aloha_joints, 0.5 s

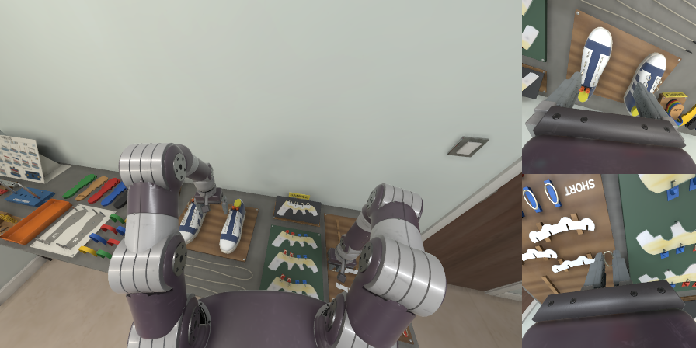R joints 27 27 56 96 -29 1 14, 302 -315 57, -1 -1 -100, 21 98 -1, 18. L joints 4 28 11 103 0 38 -4, 455 214 251, 0 0 -100, 0 100 0, 94. Torso joints 810. Base. Camera 25 1 882, 72 2 -69, 2 -100 0
[0.064, 0.488, 0.188, 1.806, -0.001, 0.659, -0.064, 1.00, 0.476, 0.476, 0.972, 1.682, -0.506, 0.016, 0.242, 0.19, 0.810, 0.000, 0.000, 0.000]

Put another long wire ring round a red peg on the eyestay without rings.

[0.065, 0.473, 0.227, 1.786, 0.000, 0.656, -0.065, 1.00, 0.178, 0.965, 0.180, 2.005, -0.389, -0.012, 0.434, 0.17, 0.813, 0.000, 0.000, 0.000]
